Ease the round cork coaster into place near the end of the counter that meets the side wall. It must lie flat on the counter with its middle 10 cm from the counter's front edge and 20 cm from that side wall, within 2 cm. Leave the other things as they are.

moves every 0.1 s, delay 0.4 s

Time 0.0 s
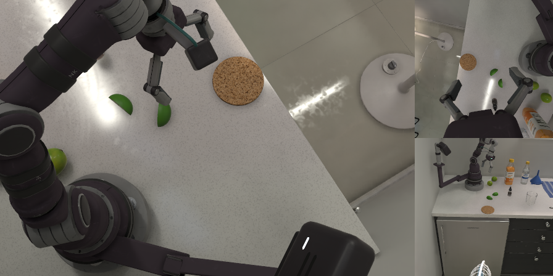C577 R497633303527595485448501415092e458594275

hold
R502505504499499498500
R504514509498498495500
R507527516496497491500
R510538522494495488500
R512548527493494484500
R514556529492492481500
R514562529492492480500
R514565528491491479500
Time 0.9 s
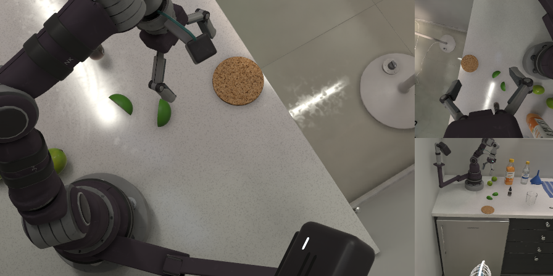C577 R499640307535592482450502413092e454598283

R513567526491491479500
R512569524491491479500
R510567521491492480500
R508562518492492482500
R505553514494493486500
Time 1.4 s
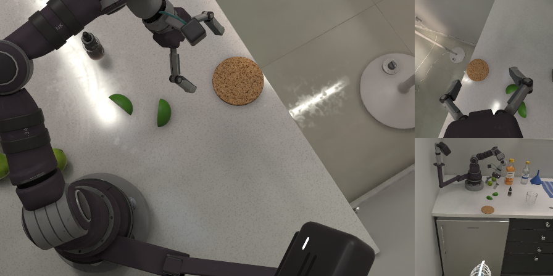C577 R505664318560577476460502408092e445619298

R504542510496495489500
R502528506498497493500
R501515503499498496500
hold
hold
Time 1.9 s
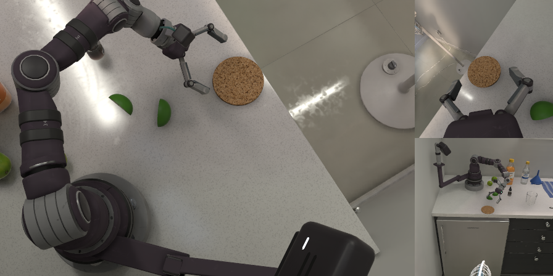C577 R508687325578557476470500405092e447641302

hold
R500502500
R502508500
R503514500
R505519500
R506520499
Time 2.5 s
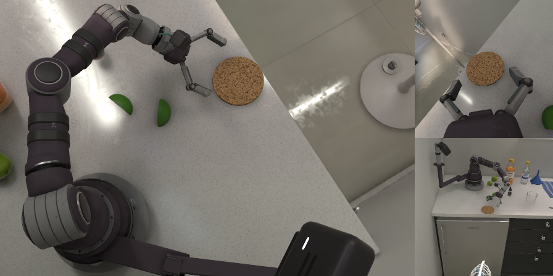C577 R508691326581554476472500404092e448645302

R509516498
R510510497
R513505496
R515502495
R517501492500503500500
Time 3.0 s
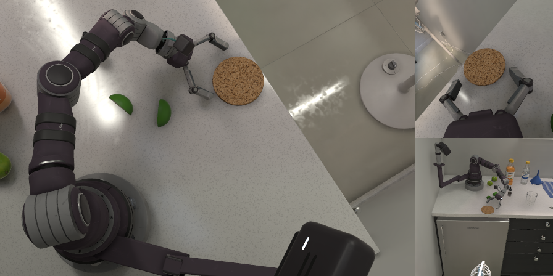C577 R510697326581554476472500404092e452649302

R517500488500506500500
R516500480500509501500
R514500472500512501500
R513500463501515501500
R514500456501517501500
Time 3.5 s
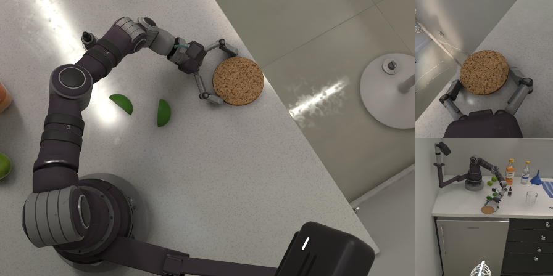C577 R516699324580554475471500404092e456650302

R515500451501518501500
R515500450500518501500
R515499449500518501500
R515500449500517501500
R516499449500516501500
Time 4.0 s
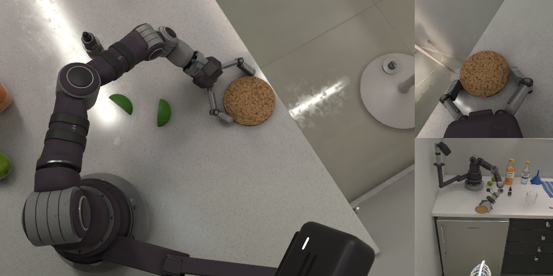C577 R522699311574555462453501411092e457648302

R515500450500515501500
R514500454500512500500
R512500459500510500500
R510499467500507500500
R507499476
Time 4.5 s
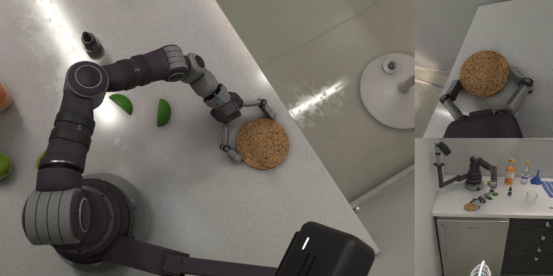C577 R528699290562557446434500425092e462648302

R504499486
R502500493500501500500
hold
hold
hold
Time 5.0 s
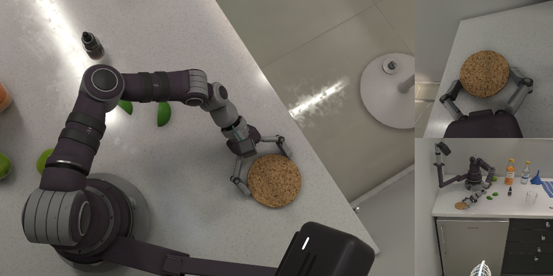C577 R532699276555557439426500433092e466649301

R497500503
R495498506
R491493510
R490485512501500501500
R488475513e486485505
R488465513502500502500e485479505
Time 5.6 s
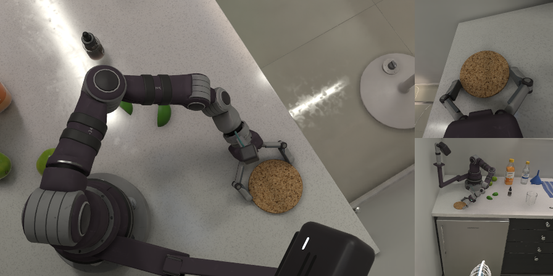C577 R532699275555557439425500434092e466648301

R489457512502500502500
R491454510503500503500
R493458508
R495467505502501502500
R497479503
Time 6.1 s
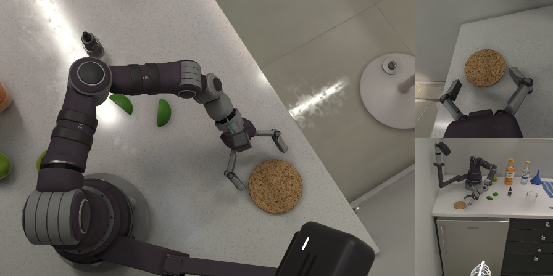C577 R528690280554559440425500433092e460642303

hold
R500496500
hold
hold
hold
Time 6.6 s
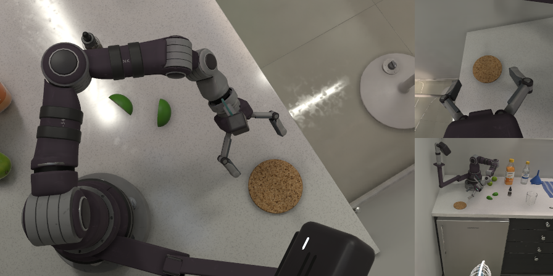C577 R526677283552562442425500434092e458634303

hold
hold
hold
hold
hold
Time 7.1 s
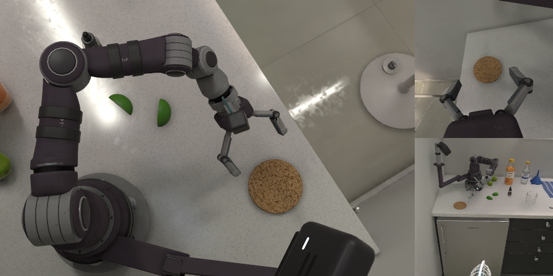C577 R526676283552562441425500434092e458633303

hold
hold
hold
hold
hold
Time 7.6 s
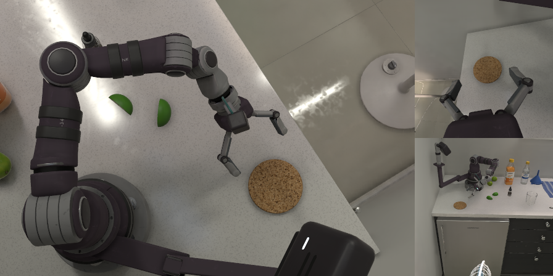C577 R526676283552562441425500434092e458633303

done
